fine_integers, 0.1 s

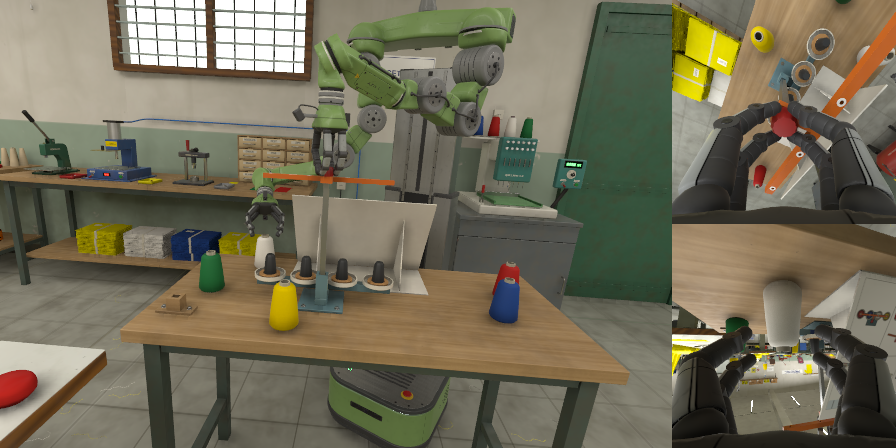R 429 -343 113, 58 57 -59, -70 71 0, 70, tips 18 -43 147, 18 43 146, -18 43 147, -18 -43 146. L 570 -7 361, 0 0 -100, -56 -83 0, 6, tips 19 11 146, 18 -11 146, -18 -10 146, -18 11 146. Base. Camera 1292 477 452, -82 -51 -25, -54 84 6
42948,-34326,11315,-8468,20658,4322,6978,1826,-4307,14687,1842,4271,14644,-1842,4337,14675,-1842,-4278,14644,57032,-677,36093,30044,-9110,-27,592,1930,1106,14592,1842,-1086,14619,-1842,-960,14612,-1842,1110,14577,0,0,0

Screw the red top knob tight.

42916,-34316,11307,-8477,20634,4340,6961,1847,-4258,14685,1842,4221,14638,-1842,4324,14677,-1842,-4311,14642,56953,-732,36216,30089,-8981,-50,798,1929,1286,14592,1842,-1221,14636,-1842,-1092,14623,-1842,1278,14587,-3,-1,-2
